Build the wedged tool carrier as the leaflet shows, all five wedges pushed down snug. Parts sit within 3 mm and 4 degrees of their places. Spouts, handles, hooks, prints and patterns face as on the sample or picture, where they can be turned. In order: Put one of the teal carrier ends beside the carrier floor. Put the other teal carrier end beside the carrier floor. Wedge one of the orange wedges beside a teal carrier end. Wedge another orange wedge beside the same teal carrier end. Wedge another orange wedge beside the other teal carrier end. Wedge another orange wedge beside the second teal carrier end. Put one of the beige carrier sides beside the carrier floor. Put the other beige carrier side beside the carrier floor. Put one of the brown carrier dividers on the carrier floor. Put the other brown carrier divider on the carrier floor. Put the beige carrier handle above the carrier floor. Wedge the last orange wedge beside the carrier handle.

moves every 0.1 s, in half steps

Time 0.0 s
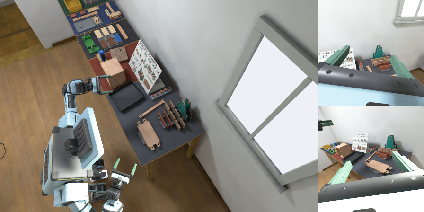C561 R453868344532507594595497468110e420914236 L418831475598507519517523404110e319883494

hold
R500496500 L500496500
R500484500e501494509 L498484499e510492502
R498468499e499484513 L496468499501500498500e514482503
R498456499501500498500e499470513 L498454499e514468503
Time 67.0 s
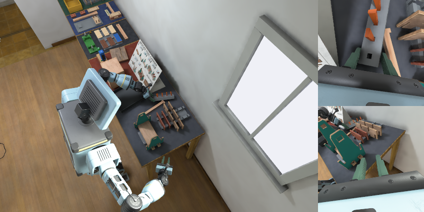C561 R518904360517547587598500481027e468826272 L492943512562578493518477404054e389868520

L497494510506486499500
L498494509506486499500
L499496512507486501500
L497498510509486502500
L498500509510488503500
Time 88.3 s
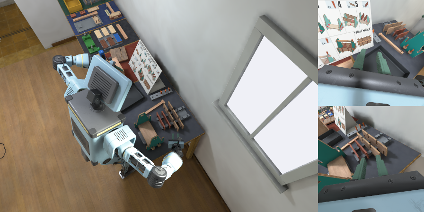C561 R536904406502547588600500498027e502826311 L422891548587547484481500402030e309838528

hold
R498496518508504500503
R491492535517506498500
R489494542520506498500
R489496542518506500500e484592476
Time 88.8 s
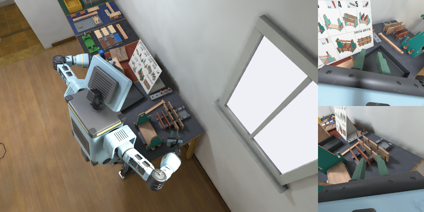C561 R535903412505538592600499495030e501836308 L423891548587547484481500402030e309838528

R492496539517506501500e473606476
R495492539517506498500e474608486
R494496548514504498500e486596505
R493504552513502499500
R494500559511500498500
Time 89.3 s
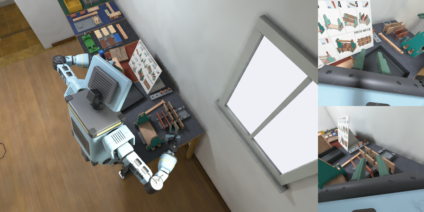C561 R532902425509524597600500491030e497862306 L423890548587547484481500402030e309838528

R489508560507498499500
R488510567504496499500e521546545
R486516571500494500500e528540553
R486520574496492501500e536524559
R483522574490492501500e546504564
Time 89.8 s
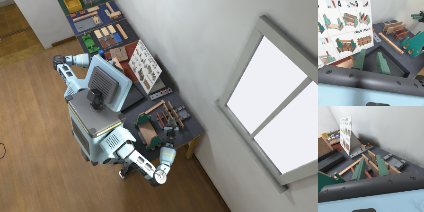C561 R529906444504522598600500496030e503874319 L423891548587547483481500402030e309838528

R483522574487492501500e550488568
R482524567487492501500e548476567
R484520560486494499500e546462566
R483522556484496500500e545452569
R481520554487494501500e544444576
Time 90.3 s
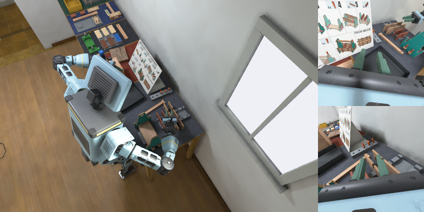C561 R524912463498534594600499502030e516867338 L423891548587547484481500402030e309838528

R483524553486494499500
R486524553484496500500
R484520554484496500500
R479528567480494499500
R474532585476492497500
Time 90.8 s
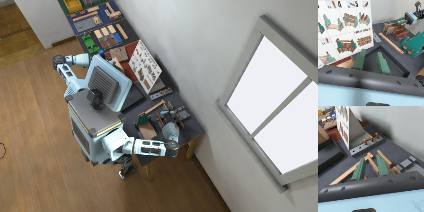C561 R519918479493547588600500508030e525852364 L423891548587547484481500402030e309838528

R473532596475492496500
R472530597475492496500
R474526598476492497500
R477524598476492497500
R480520598480490496500
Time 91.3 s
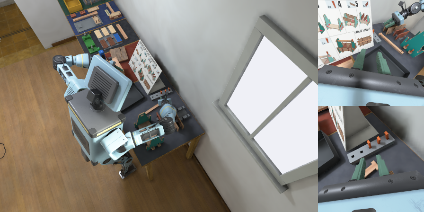C561 R512926505489566575599499516030e517844402 L423891548587547484481500402030e309838528

R486516595483488496500
R493512576487490498500
R498506552493492498500
R503502527
hold
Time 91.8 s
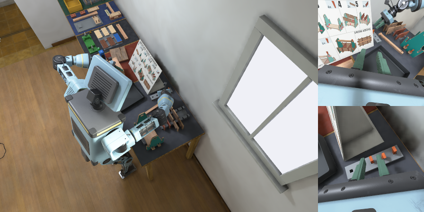C561 R510928523484573566597499525030e505854419 L423891548587547484481500402030e309838528

hold
R500500500
hold
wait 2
R500500497
hold
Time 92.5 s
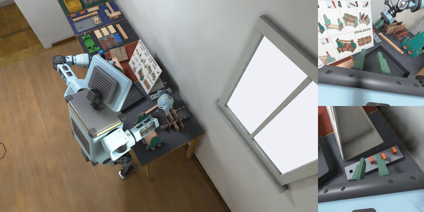C561 R510928523484573567597499524030e505853419 L423891548587547484481500402030e309838528

hold
hold
R499508501500492500500
R497518503500486500500
R496532504499488501500
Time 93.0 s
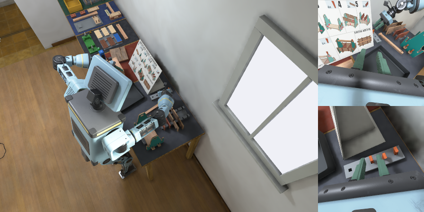C561 R509931523480573565595499531030e504857419 L423891548587547484481500402030e309838528

R495538507499492501500
R495538507
R497530505
R500516503
hold
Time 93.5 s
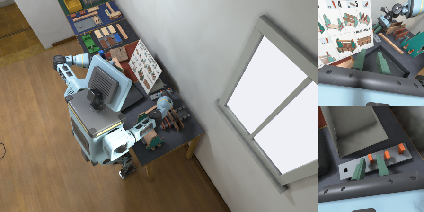C561 R509938525478573564594500533030e498866423 L423891548587547484481500402030e309838528

hold
R500502500500500500470
hold
hold
hold
